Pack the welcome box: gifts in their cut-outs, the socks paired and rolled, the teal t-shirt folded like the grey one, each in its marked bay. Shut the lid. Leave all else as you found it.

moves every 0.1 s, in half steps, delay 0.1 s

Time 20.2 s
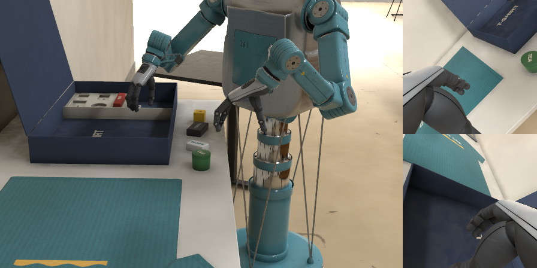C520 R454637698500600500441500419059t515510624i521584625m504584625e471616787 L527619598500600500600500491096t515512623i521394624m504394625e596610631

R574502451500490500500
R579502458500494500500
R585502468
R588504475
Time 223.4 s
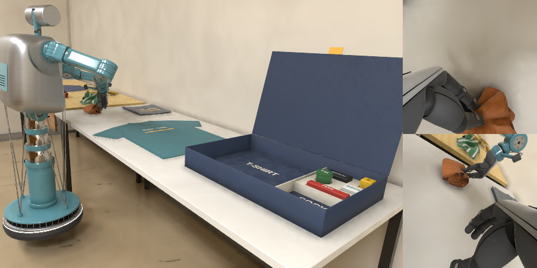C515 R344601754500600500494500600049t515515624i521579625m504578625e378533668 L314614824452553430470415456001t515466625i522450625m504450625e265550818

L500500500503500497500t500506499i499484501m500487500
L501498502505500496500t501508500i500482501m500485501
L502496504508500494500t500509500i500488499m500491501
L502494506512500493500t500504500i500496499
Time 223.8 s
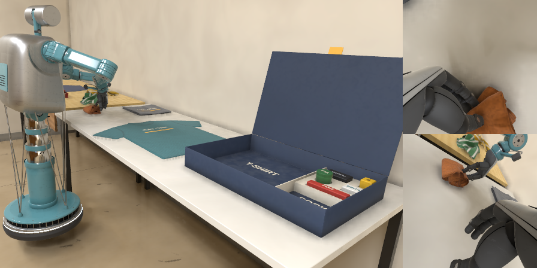C515 R344601754500600500494500600049t515515624i521579625m504578625e378533668 L314614824453557432468418453018t515470624i521437626m504437625e262552820

L505490507514500492500t500501500i500501499
L505484507517500488500
L504482505520500485500m500501500e460504524
L502488504513500490500e473500518
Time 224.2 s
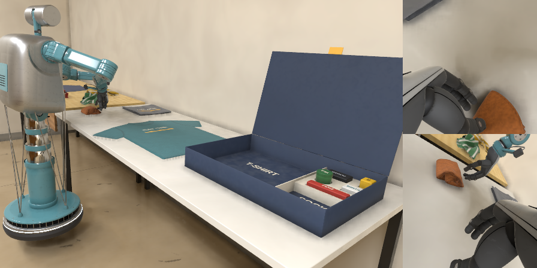C515 R344601754500600500494500600049t515515624i521579625m504578625e378533668 L315612825457567439462425445025t515473624i521433625m504433626e256554823

L501494502
hold
hold
hold
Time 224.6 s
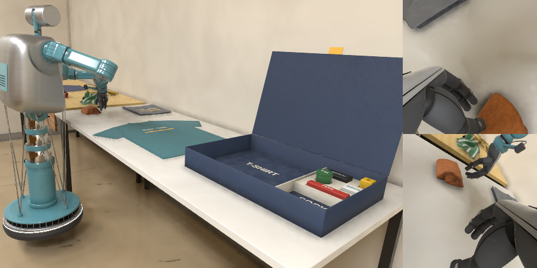C515 R344601754500600500494500600049t515515624i521579625m504578625e378534668 L315611826460572443459431441025t515473624i521433625m504434626e253554825

hold
hold
L500496500506500498500t500505500i500495500m500494500
L499490498508500494500t500510500i500490500m500489500
L497482497513500490500t500515500i500485500m500484500
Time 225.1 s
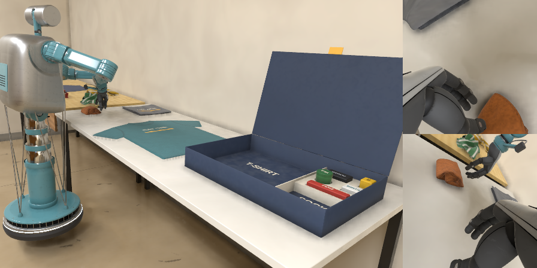C515 R344601754500600500494500600049t515515624i521579625m504578625e378533668 L315610826461574444458432439029t515475624i521431625m504431626e252554825

L497476497519500488500t500517500i500483500m500483500
L498474496520500487500t500518500i500482500m500482500
L498476494519500488500t500519500i500482500m500482500
L496478495518500486500t500517499i500483499m500482499
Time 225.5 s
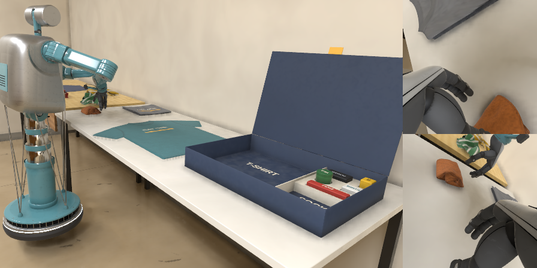C515 R344601754500600500494500600049t515515624i521579625m504578625e378533668 L315606826469584455453445431071t515496625i521410626m504410626e246555828

L495478493518500486500t500513498i500488499m500487499
L493482488520500487500
L488488483520500487500t500504499
L485492480519500488500
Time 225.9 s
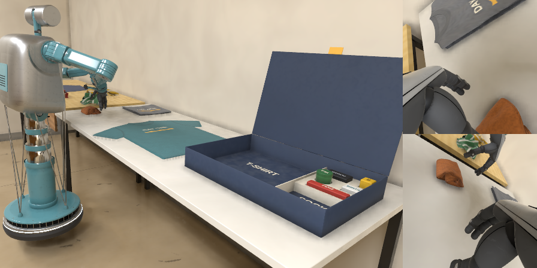C515 R344601754500600500494500600049t515515624i521579625m504578625e378533668 L314602825477591466448459425096t515510623i521395624m504394625e240556830

L485492480519500488500
L486494478519500488500
L485494476519500488500
L486494478520500487500
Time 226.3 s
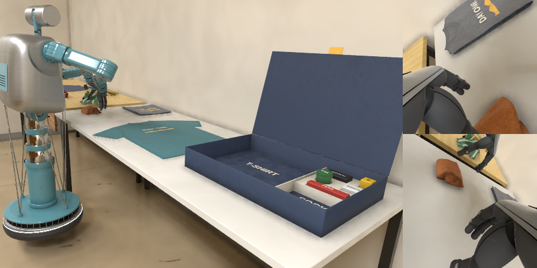C515 R344601754500600500494500600049t515515624i521579625m504578625e378533668 L311601820487597481445477420096t515513623i521395624m504394625e234558830

L484494479519500488500
L485496480517500488500
L488498483515500489500
L493496488512500493500
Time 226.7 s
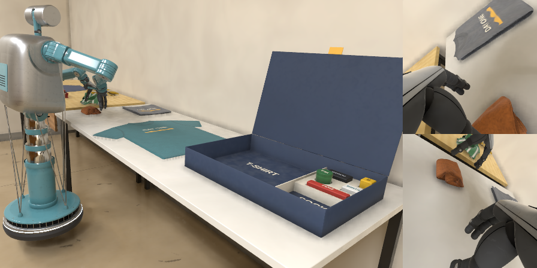C515 R344601754500600500494500600049t515515624i521579625m504578625e378533668 L309600816497600495443494418096t515512623i521395624m504394625e230560829

L494496492508500494500
hold
hold
hold
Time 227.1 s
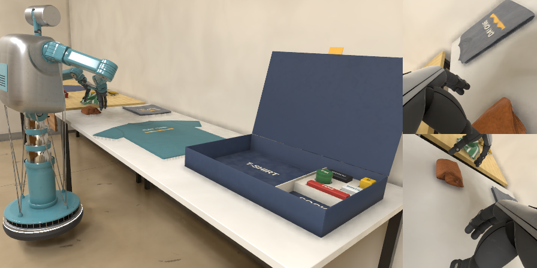C515 R344601754500600500494500600049t515515624i521579625m504578625e378533668 L308599815500600500443500418096t515512623i521395624m504394625e229561828

L494512501500504500500
L486524502500510500500
L478538505500516500500e462494508
L476548506500518500500
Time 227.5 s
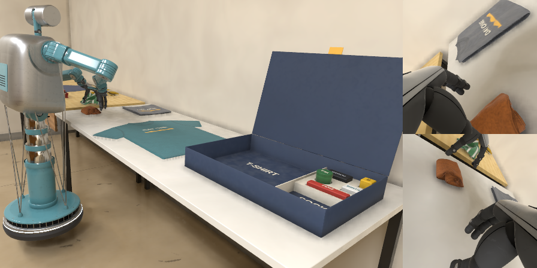C515 R344601754500600500494500600049t515515624i521579625m504578625e378533668 L306602815500600500439500421096t515512623i521395624m504394625e226562829

L480556504500514500500
L487558501500508500500
L494554501500504500500
L498546501
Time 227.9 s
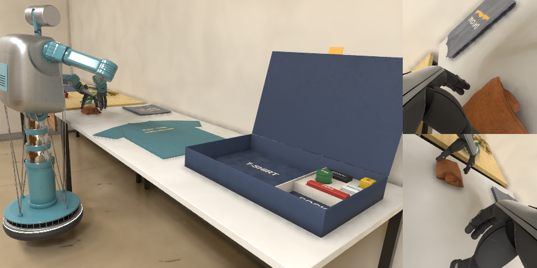C515 R344601754500600500494500600049t515515624i521579625m504578625e378534668 L302614816500600500432500426096t515512623i521395624m504394625e218562828

L500536500
L500524500
L500514500
hold
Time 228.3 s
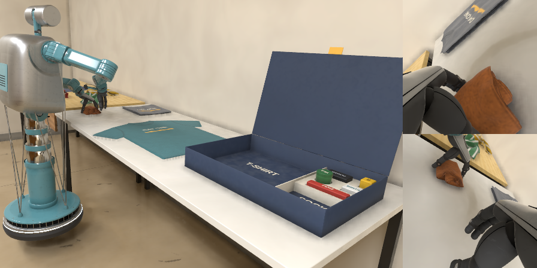C515 R344601754500600500494500600049t515515624i521579625m504578625e378534668 L302621816500600500432500426096t515512623i521395624m504394625e217565826

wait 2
Lt500495501i500508501m500506500
Lt500489501i500514501m500512500
Lt500489501i500514500m500513500
Lt500487500i500511499m500513500
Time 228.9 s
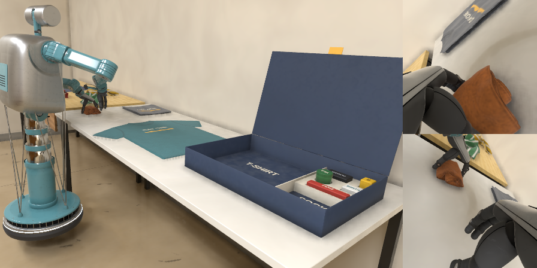C515 R344601754500600500494500600049t515515624i521579625m504578625e378534668 L302621816500600500432500426091t515507624i521403626m504400625e217565826

Lt500487500i500512500m500512500
Lt500487500i500512500m500512500
Lt500488500i500506500m500511500
Lt500495500i500504500m500505500
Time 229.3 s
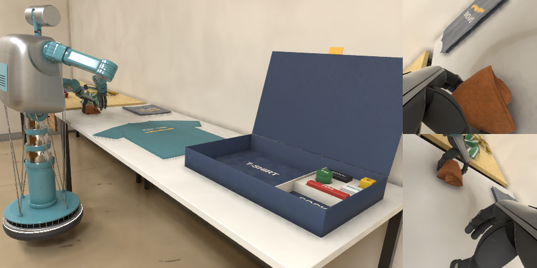C515 R344601754500600500494500600049t515515624i521579625m504578625e378534668 L302621816500600500432500426060t515492624i521418625m504416625e217565826

Lt500497500m500504500
Lt500501500i500501500m501500500
Lt500495500i500504500m500502500
Lt501489499i500507499m500504499
Lt501486498i500509499m500505499
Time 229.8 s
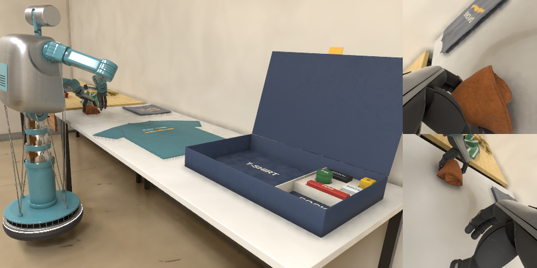C515 R344601754500600500494500600049t515515624i521579625m504578625e378534668 L302621816500600500432500426050t515487624i521422625m504422625e217565826

Li500508499m500505499
Lt500495499i500504500m500504500
Lt500500501
Lt500502501m500502501
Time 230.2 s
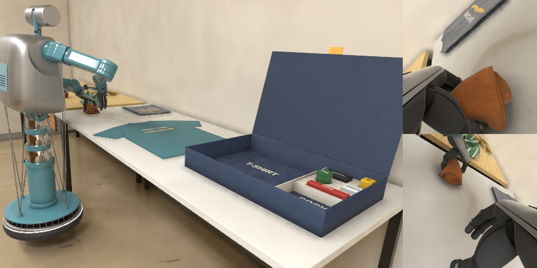C515 R344601754500600500494500600049t515515624i521579625m504578625e378534668 L302621816500600500432500426031t516475623i521430624m504427624e217565826

hold
Lt500501500m500502500
hold
Lt500501500m500501500
Lt500499500
Lt500495500i500503500m500502500
Lt501490498i500506499m500504499
Lt501489498i500507499m500504499
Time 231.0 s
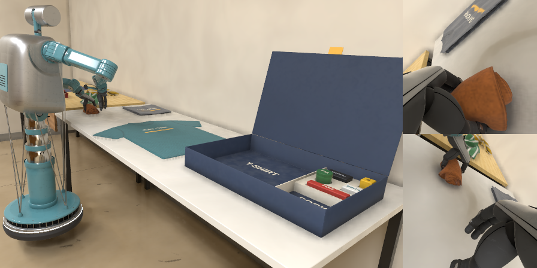C515 R344601754500600500494500600049t515515624i521579625m504578625e378534668 L302621816500600500432500426031t515477624i521431625m504430625e217565826

Lt501490498i500507499m500504499
Lm500503500
Lt500497500
Lt499500500i500502500
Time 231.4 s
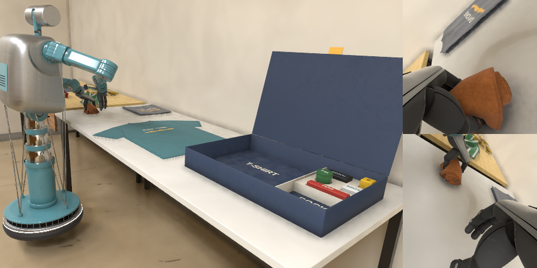C515 R344601754500600500494500600049t515515624i521579625m504578625e378534668 L302621816500600500432500426016t516467622i521437624m504435624e217565826

Lt499501500i500501500
Lt500502501
Lt500502501i500500501
R500498500 L500498500t500502501m500500501
R501490502 L500490500
R503480501 L500478500m500501500
R507468501500502500500 L500464500e504484514
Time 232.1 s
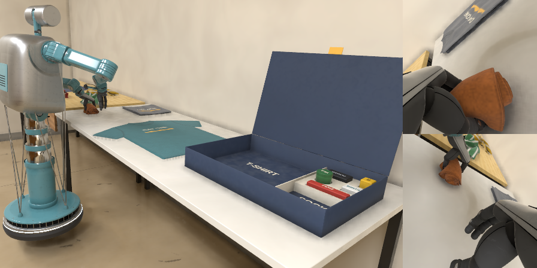C515 R344600755500600500494500600049t515515624i521579625m504578625e378533668 L302620816500600500432500426021t515471624i521436626m504435625e217565826

R507458501500504500500 L500454500
R507454501500506500500 L500448500m500501500
R507454501 L500448500
R508458503500504500500 L500452500
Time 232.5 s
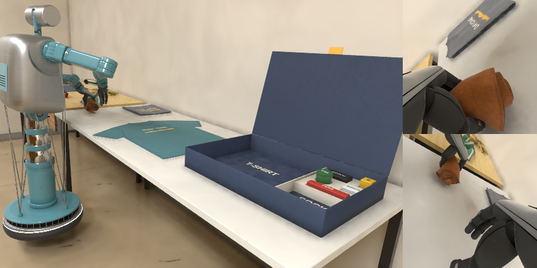C515 R345593755500600500496500600049t515515624i521579625m504578625e378530666 L302613816500600500432500426020t515472624i521436626m504436625e218561829

R508464503 L500460500
R505474502500502500500 L500470500
R504482500 L500478500
R502490499 L500490500
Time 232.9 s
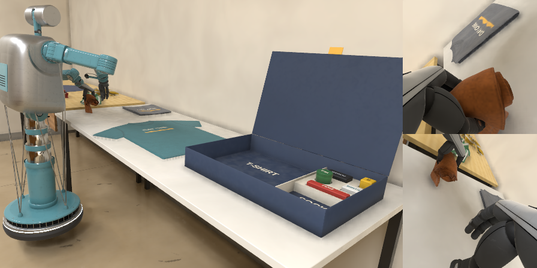C515 R347584755500600500499500600049t515515624i521579625m504578625e379526666 L302603816500600500432500426020t515472624i521436626m504437625e219559831

R500496500
hold
hold
hold
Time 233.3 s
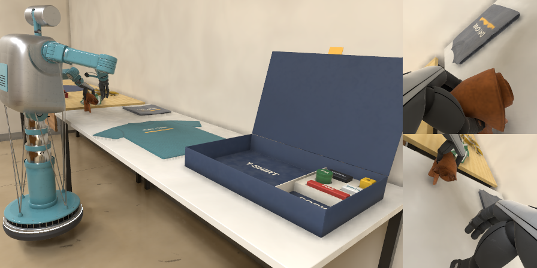C515 R347583755500600500499500600049t515515624i521579625m504578625e379526665 L302601816500600500432500426020t515472624i521436626m504437625e219559831

hold
hold
hold
hold
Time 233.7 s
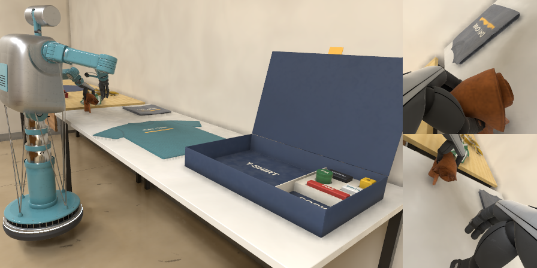C515 R347583755500600500499500600049t515515624i521579625m504578625e379526666 L302601816500600500432500426020t515472624i521436626m504437625e219559831

hold
hold
hold
hold
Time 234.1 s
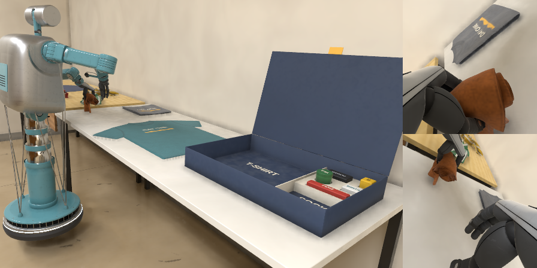C515 R347583755500600500499500600049t515515624i521579625m504578625e379526666 L302601816500600500432500426020t515472624i521436626m504437625e219559831

hold
hold
hold
hold
R513496499500506500500 L512488502500502500500
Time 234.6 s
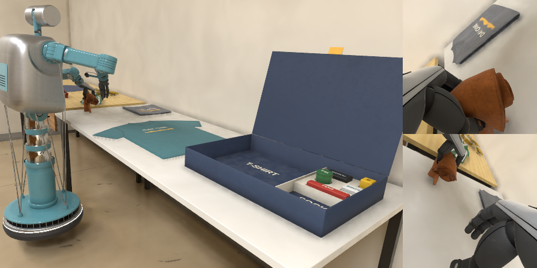C515 R347583755500600500499500600049t515515624i521579625m504578625e379526666 L302601816500600500432500426020t515472624i521436626m504437625e219559831

R529494496500512500500 L526474504500504500500
R545490493500518500500 L539460505500506500500e537480510
R557488491500522500500 L549450507500508500500
R561486489500524500500 L553446507500510500500
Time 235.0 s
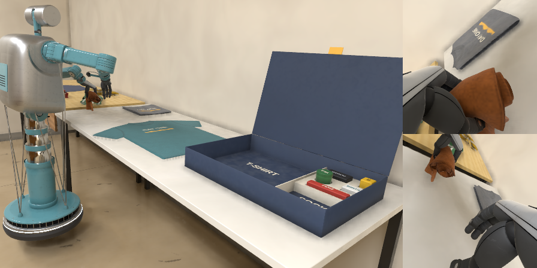C515 R352582755500600500507500600049t515515624i521579625m504578625e378525663 L307597817500600500430500428020t515472624i521436626m504437625e224557832

R562486488500524500500 L553446507500510500500
R563486490500524500500 L554446509500510500500
R561486491500526500500 L554446509500508500500
R561486491500526500500 L553444507500508500500
